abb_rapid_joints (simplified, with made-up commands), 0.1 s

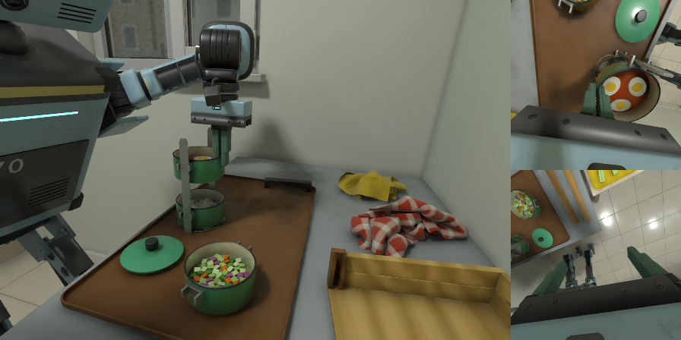R joints 15 138 46 101 138 -96 42, 418 -272 343, 0 0 -100, 0 -100 0, 110. L joints 149 40 -104 108 -69 88 -16, 480 178 158, -1 0 -100, -99 -16 1, 4. Torso joints 320. Base. Camera 774 -280 324, -40 85 -33, 90 44 3
T_ROB_R: MoveAbsJ [15.2,138.0,46.3,101.4,138.5,-96.1,41.6], v10, fine, tool0;
T_ROB_R: g_MoveTo 110.0;
T_ROB_L: MoveAbsJ [149.4,40.2,-103.8,108.0,-69.3,87.6,-16.0], v10, fine, tool0;
T_ROB_L: g_MoveTo 4.0;
Set_torso [319.8];
Set_base [0.0,0.0,0.0];

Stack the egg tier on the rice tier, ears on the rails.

T_ROB_R: MoveAbsJ [15.3,138.1,46.4,101.3,138.5,-96.2,41.6], v10, fine, tool0;
T_ROB_L: MoveAbsJ [147.0,40.4,-106.8,109.7,-72.4,83.5,-15.3], v300, fine, tool0;
T_ROB_L: g_MoveTo 0.0;
Set_base [-0.1,0.3,0.0];
